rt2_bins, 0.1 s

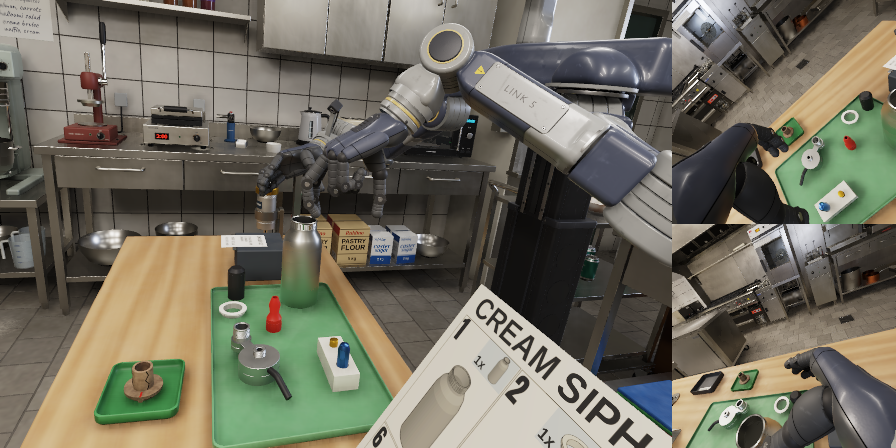R 485 -83 1070, 18 84 -51, 98 -21 0, 96, tips 15 -12 123, 21 106 124, 4 106 125, -13 107 122, -28 104 102. L 467 211 1107, -1 0 -100, -99 15 1, 74, tips 15 -2 125, 24 -90 126, 6 -92 125, -10 -40 66, -22 -39 60. Base. Camera 664 758 1266, -30 -90 -30, -95 29 9

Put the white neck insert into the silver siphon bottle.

0 123 131 111 144 124 125 0 128 128 128 128 128 128 128 128 128 128 128 128 128 128 128 136 118 116 128 127 115 81 128 128 128 128 128 128 128 129 128 128 128 128 128 128 128 128 128 128
